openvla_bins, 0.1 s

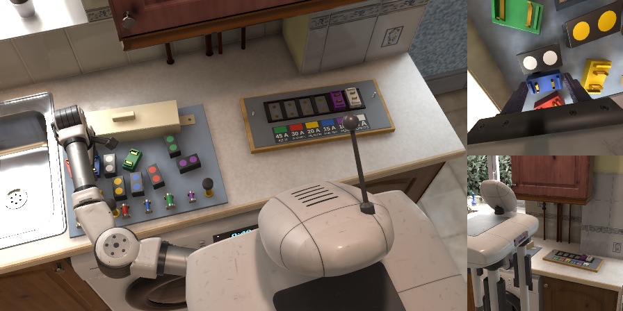R -393 28 1410, 1 50 86, 11 86 -50, 70. Base. Camera 1252, -1 -51 -86

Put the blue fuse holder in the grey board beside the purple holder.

128 128 128 128 128 127 131 128 128 128
